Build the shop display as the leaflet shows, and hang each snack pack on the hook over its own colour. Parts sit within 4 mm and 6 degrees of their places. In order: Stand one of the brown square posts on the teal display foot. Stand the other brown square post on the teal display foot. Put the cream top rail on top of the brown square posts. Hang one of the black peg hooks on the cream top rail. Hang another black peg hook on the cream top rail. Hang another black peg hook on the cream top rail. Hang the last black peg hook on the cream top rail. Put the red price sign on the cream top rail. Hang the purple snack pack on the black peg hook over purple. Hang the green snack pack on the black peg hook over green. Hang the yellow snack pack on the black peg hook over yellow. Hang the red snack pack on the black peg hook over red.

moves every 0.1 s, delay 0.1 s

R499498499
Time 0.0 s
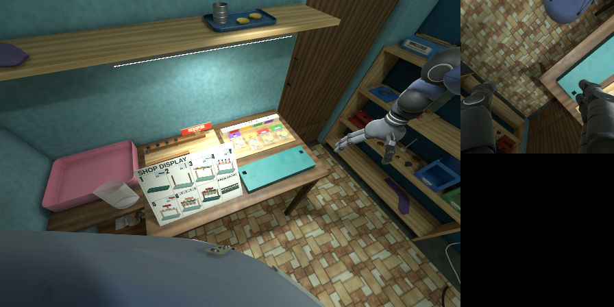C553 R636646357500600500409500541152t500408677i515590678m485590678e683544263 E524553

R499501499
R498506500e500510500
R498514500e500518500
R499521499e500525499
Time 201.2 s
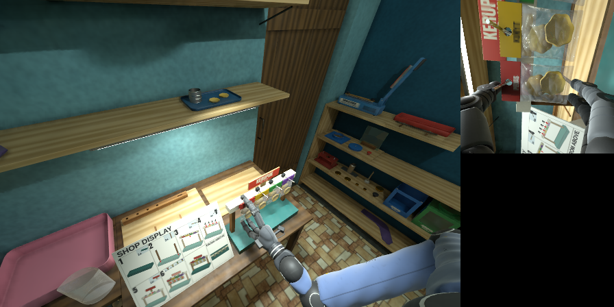C538 R517674362449505586503600496132t500419676i515574678m485574678e659630302 E489537

Rt500493500i500511500m500512500
Rt500490500i500510501m500512501
Ri500510500m500509501
Ri500507500m500506500
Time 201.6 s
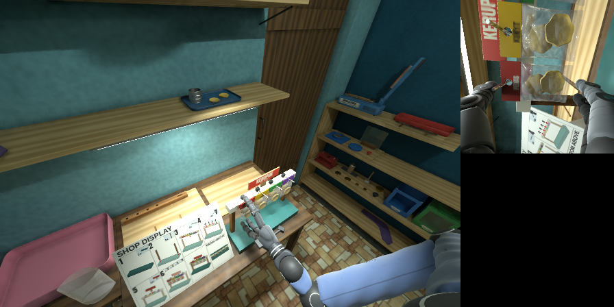C538 R517674362449505586503600496152t500408676i515586679m485587678e659630302 E489537

hold
hold
hold
R500499497
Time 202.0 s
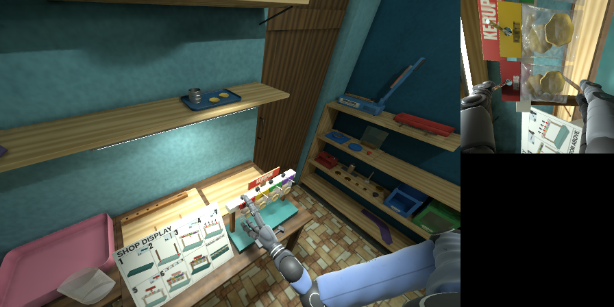C538 R517674362449505586503600496152t500407676i515591678m485590678e659630302 E489537

R502498494
R506498487e506495495
R510498481e509493492
R518498475e515489485
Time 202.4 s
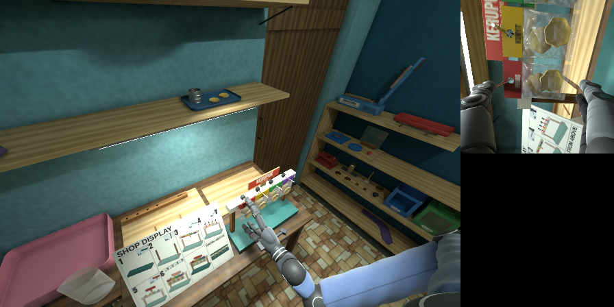C538 R520674357449505586504600496152t500407676i515591678m485590678e661629300 E489537

R528499470e521482479
R538502474e525474477
R542504482e527467479
R537504489e522470484
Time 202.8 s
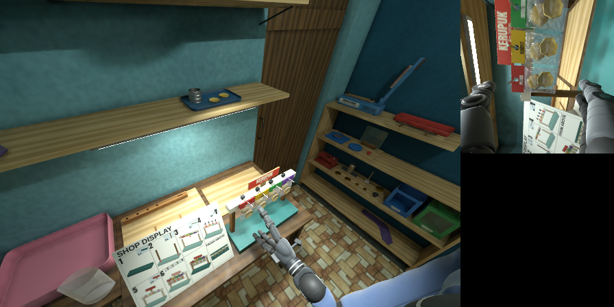C537 R535675348449505586504600496152t500407676i515591678m485590678e671619292 E489537

R528503493
R515501496
R505500498
hold
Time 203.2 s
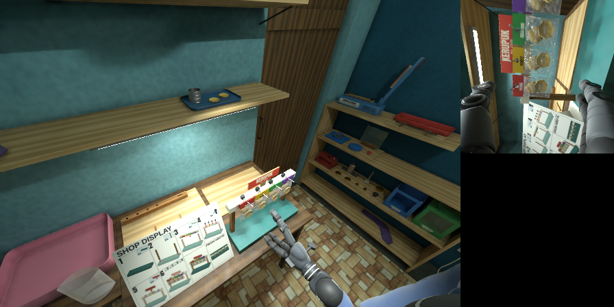C537 R543676346448505585503600496152t500407676i515591678m485590678e675613289 E489537

hold
hold
hold
hold
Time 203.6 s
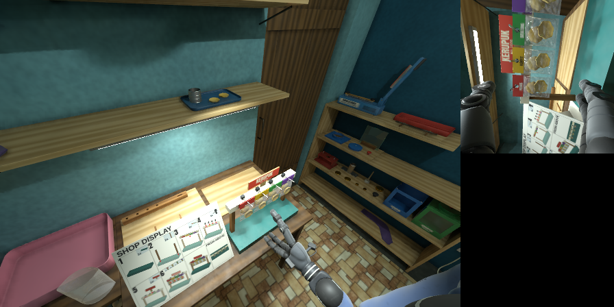C537 R543676346448505586503600496152t500407676i515591678m485590678e675613289 E489537

hold
hold
hold
hold
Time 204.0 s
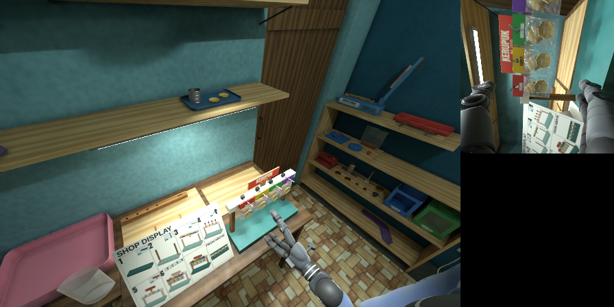C537 R543676346448505586503600496152t500407676i515591678m485590678e675613289 E489537

done
